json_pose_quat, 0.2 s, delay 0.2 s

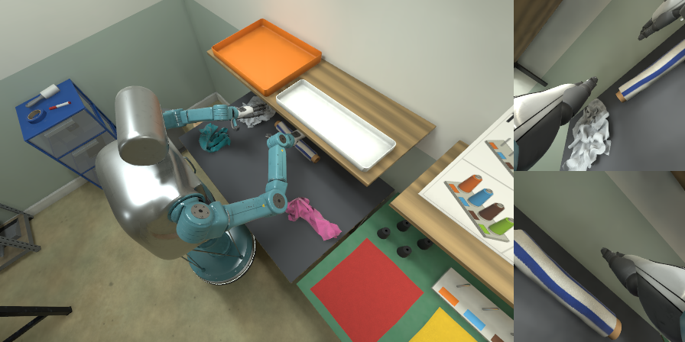R 656 -53 78, 27 0 -96, 96 0 27, 29, tips 55 104 75, 27 143 97, 4 153 102. L 533 191 122, 18 2 -98, -98 -11 -18, 30, tips 55 -104 74, 27 -144 97, 4 -153 102. Base. Camera 151 -579 1073, 21 47 -86, 79 -59 -13
{"right": {"position": [0.656, -0.053, 0.078], "rotation": [0.097, 0.702, 0.699, 0.098], "gripper": 0.029, "thumb": [0.055, 0.104, 0.075], "index": [0.027, 0.143, 0.097], "middle": [0.004, 0.153, 0.102]}, "left": {"position": [0.533, 0.191, 0.122], "rotation": [0.068, -0.741, 0.665, -0.062], "gripper": 0.030, "thumb": [0.055, -0.104, 0.074], "index": [0.027, -0.144, 0.097], "middle": [0.004, -0.153, 0.102]}, "base": [0.000, 0.000, 0.000]}

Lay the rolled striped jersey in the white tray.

{"right": {"position": [0.660, -0.020, 0.082], "rotation": [0.082, 0.704, 0.701, 0.081]}, "left": {"position": [0.476, 0.228, 0.144], "rotation": [0.021, -0.758, 0.652, -0.017], "thumb": [0.055, -0.103, 0.074], "index": [0.027, -0.143, 0.097]}}
